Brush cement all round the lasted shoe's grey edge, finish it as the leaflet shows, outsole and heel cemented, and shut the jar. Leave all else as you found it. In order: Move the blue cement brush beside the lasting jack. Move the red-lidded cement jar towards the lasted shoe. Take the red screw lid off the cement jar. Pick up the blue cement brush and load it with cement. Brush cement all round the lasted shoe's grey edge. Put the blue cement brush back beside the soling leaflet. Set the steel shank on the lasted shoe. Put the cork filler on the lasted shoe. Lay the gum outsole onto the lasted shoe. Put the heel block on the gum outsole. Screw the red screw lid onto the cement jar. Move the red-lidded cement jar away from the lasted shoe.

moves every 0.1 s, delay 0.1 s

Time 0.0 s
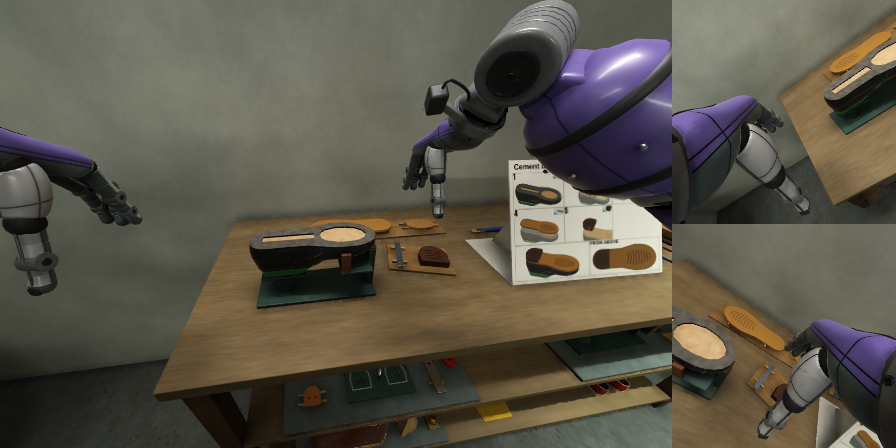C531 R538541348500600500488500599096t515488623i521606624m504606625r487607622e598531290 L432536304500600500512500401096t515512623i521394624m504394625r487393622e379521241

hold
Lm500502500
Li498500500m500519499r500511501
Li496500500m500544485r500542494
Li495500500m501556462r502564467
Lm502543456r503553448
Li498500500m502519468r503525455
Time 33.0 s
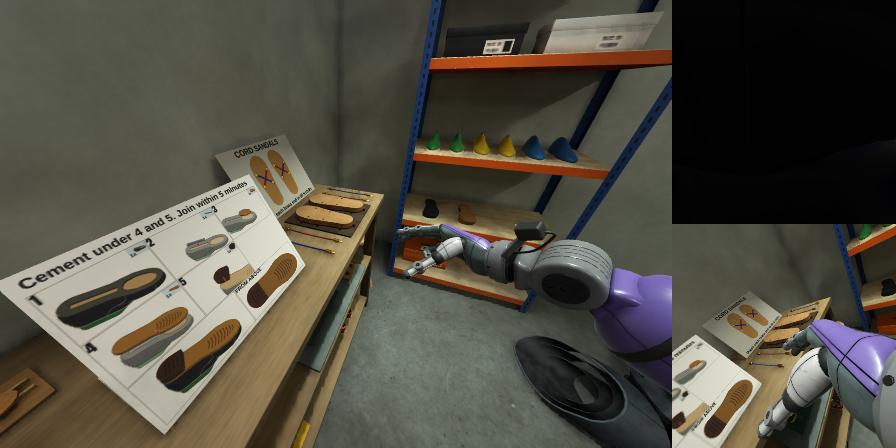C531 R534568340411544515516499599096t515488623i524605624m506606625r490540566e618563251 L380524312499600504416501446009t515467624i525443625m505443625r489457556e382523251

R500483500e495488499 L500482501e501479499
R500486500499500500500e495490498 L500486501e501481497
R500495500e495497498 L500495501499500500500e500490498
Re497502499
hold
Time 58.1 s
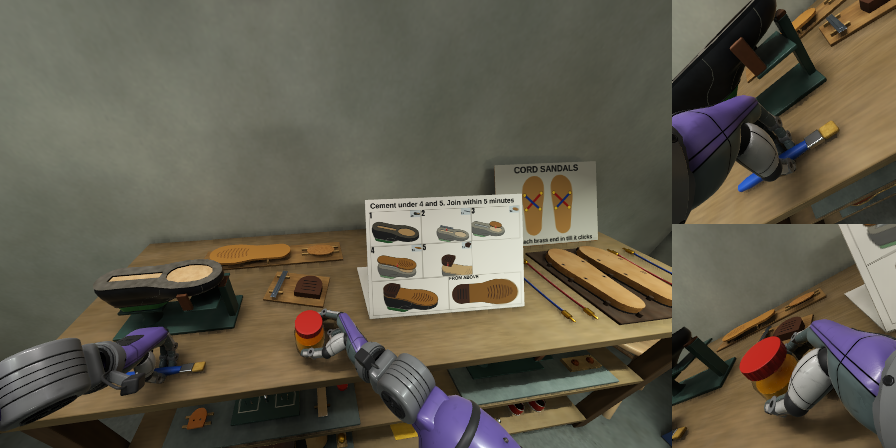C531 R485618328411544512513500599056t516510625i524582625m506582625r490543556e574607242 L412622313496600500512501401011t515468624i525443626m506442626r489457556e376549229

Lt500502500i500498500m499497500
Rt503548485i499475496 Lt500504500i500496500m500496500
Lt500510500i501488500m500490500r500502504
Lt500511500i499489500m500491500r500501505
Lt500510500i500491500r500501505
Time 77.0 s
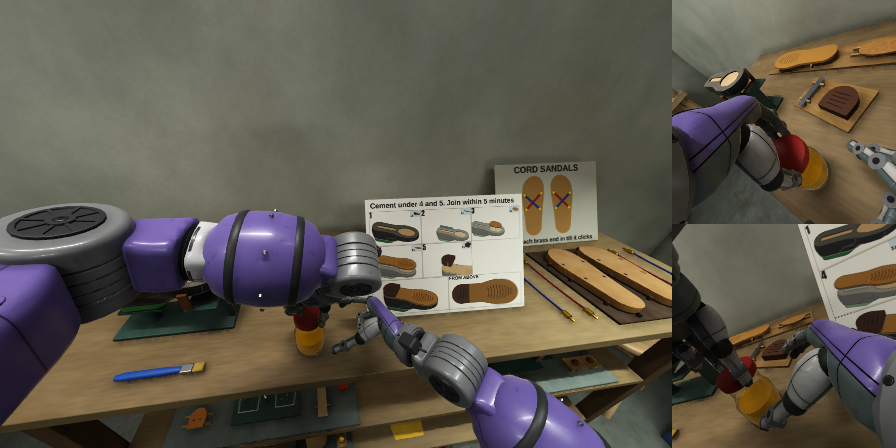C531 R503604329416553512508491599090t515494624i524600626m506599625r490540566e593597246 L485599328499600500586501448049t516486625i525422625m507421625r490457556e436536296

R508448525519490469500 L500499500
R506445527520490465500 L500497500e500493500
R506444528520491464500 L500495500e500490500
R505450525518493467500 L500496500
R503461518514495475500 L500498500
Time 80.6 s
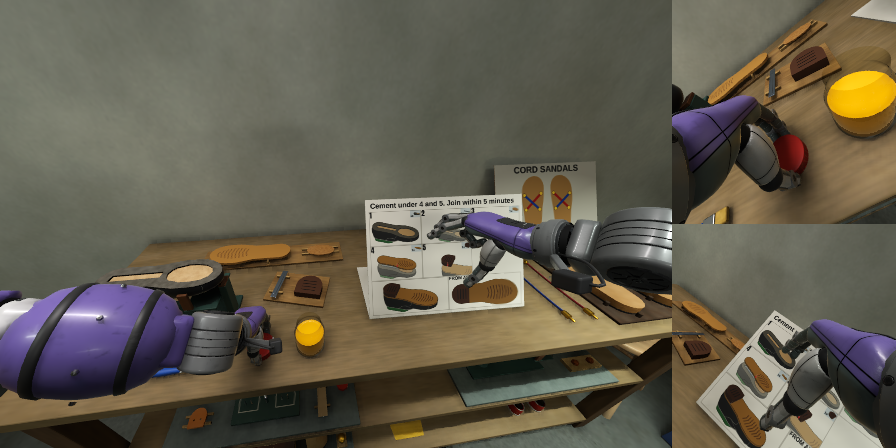C531 R555568337474590535463458583090t515494624i524600626m506599625r490540566e625527244 L457622325500600500512500401049t514486624i524422625m506421625r490457556e398539276

Lt500501500i500499500m500499500
Lt500501500i500498500m500498500
Lt500501500i500498500m500498500
Lt500508500i500493500m500493500r500501503
Lt501510499i499488499m500486499r500502506
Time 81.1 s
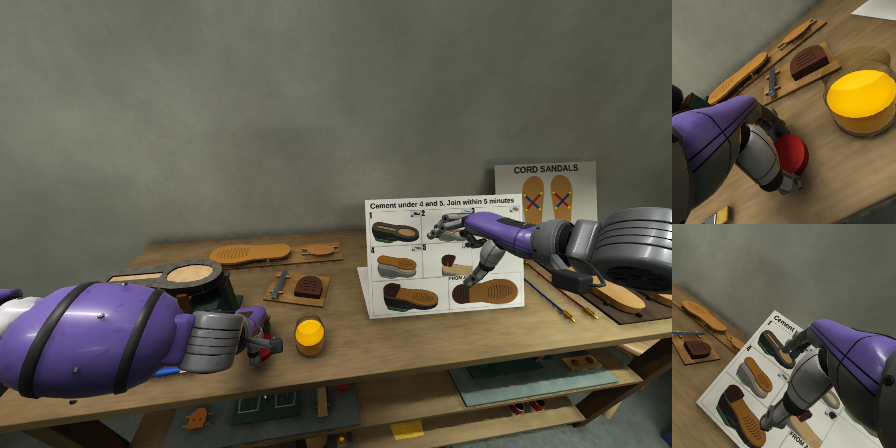C531 R555568337474590535464458583090t515494624i524600626m506599625r490540566e625527244 L457622325499600500512500401056t514489625i525419626m506418626r490457556e398539276

Lt501507500i499492500m500485499r500503507
Lt501502500i499497500m500488499r500501506
L500498500t500499500i500501500m500499500r500500504
L500494500m500506501r500500503
L500487500i500501500m500508501
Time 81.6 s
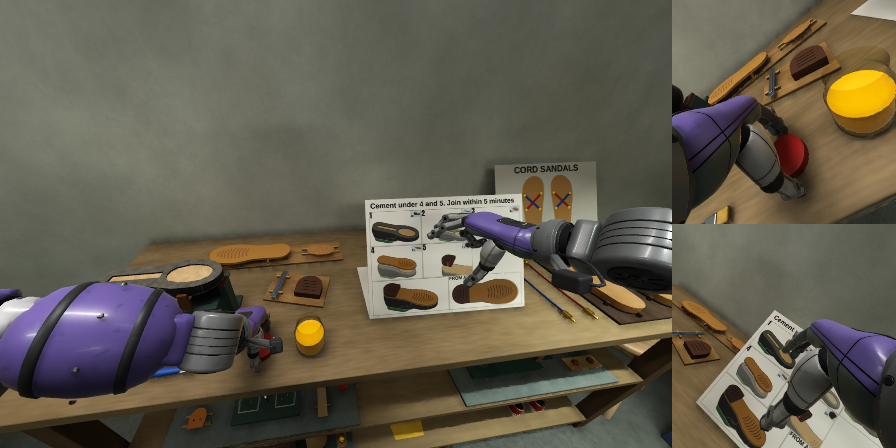C531 R555568337474590535463458583090t515494624i524600626m506599625r490540566e625527244 L457621325499600499512500401075t515496624i524410625m506404625r490459565e398539275

L498475500
L497463500t500495500i500505500e493476493
L495450500t500490500i500510500m500506500e491469489
L491445500t500487500i500512500m500511500e487467483
Re500500500 L484444499t500488500i500512500m500512500e484470476
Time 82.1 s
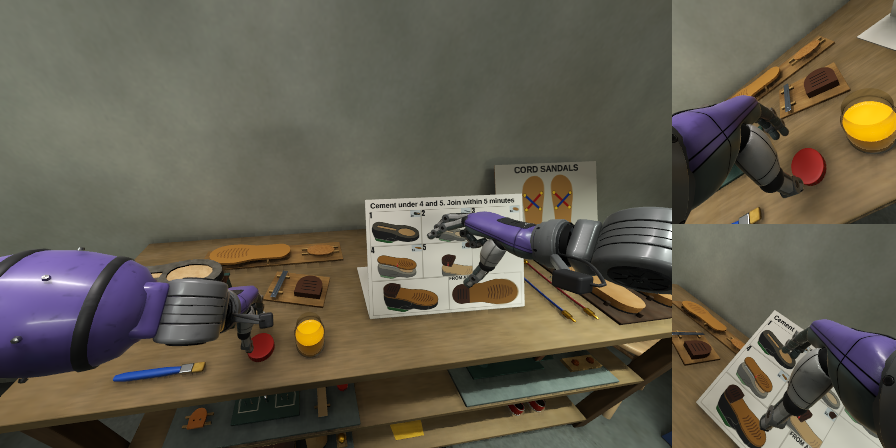C531 R555568337474590535464458583090t515494624i524600626m506599625r490540566e625527244 L456603325500600500512500401060t515490624i524417625m506413626r490460566e395529272

L474451498t500491500i500505500m500512500e481476469
L461464497t500498500i500505500m500506500
L449480497t500498500m500505500
L437492497t500496500i500504500m500503499
L431503496t500501500i500501500m500501500
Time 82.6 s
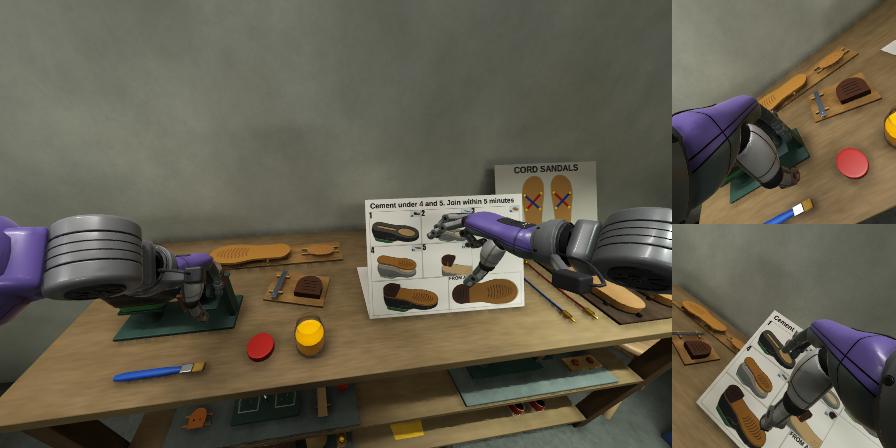C531 R555568337474590535464458583090t515494624i524600626m506599625r490540566e625527244 L437584324500600500512500401038t515480624i524427625m506427626r490460566e384521254

L440517495t500499500e484517457
L455530496500500500500e491514472
L469543499
L480552499
L488551499
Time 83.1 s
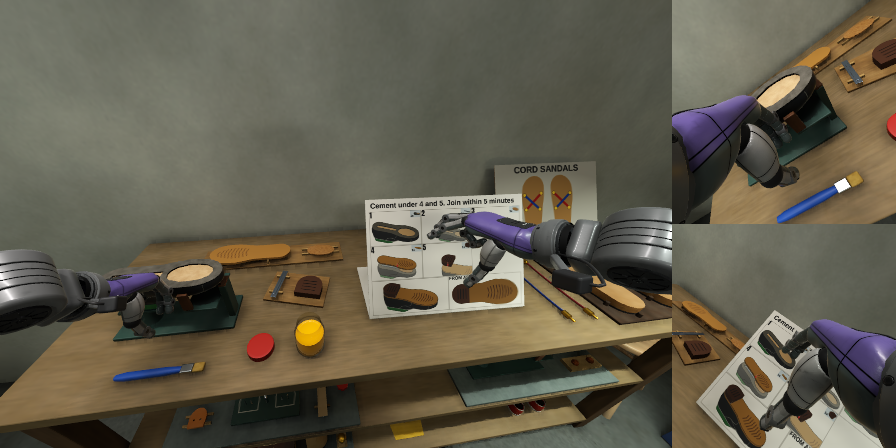C531 R555568337474590535464458583090t515494624i524600626m506599625r490540566e625527244 L412598322500600500512500401036t515479624i524428625m506429626r490460566e376529236

L494543501m500499500
L498528500
L500515499
hold
hold
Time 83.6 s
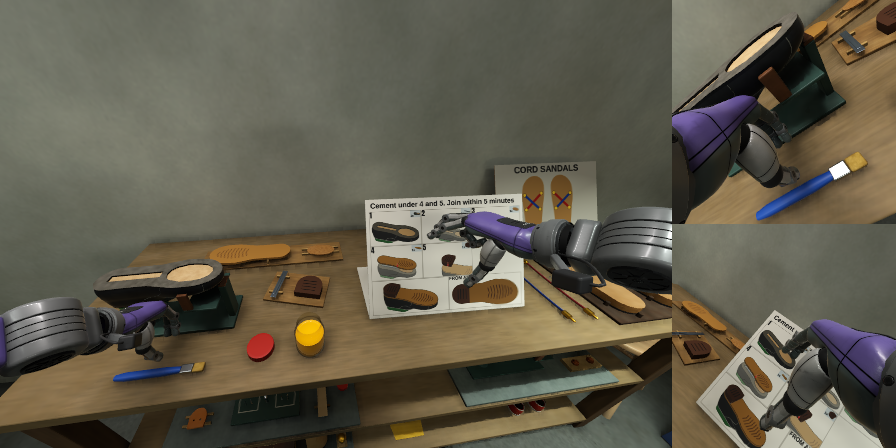C531 R555568337474590535463458583090t515494624i524600626m506599625r490540566e625527244 L409614322500600500512500401036t515479624i524428625m506427626r490460566e376534238

L500505501500499500500t500501500i500499500m500499500
L500509500t500503500i500497500m500497500
L500509497501499500500
L500506494
L501504490
